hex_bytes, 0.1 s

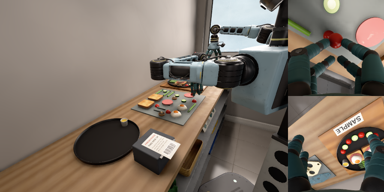R 536 200 1097, 0 100 0, -94 0 -35, 112, tips 19 -66 131, 19 66 131, -19 66 131, -19 -66 131. L 314 353 815, 0 100 1, 6 -1 100, 17, tips 19 16 131, 19 -18 131, -19 -9 129, -19 10 129. Base. Camera 418, -3 39 92, 100 8 0

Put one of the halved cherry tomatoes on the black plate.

8038057FD80080080000080080080080080080080080080080080080091375C804819804790F90800800800800800800800800800800800800800800800
